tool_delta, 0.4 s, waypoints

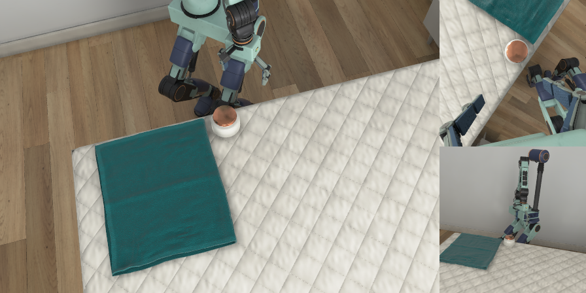R -8 1197 926, 1 100 -1, -88 1 47, 138. Camera 2039, -7 88 48, 100 8 0

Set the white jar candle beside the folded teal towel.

done
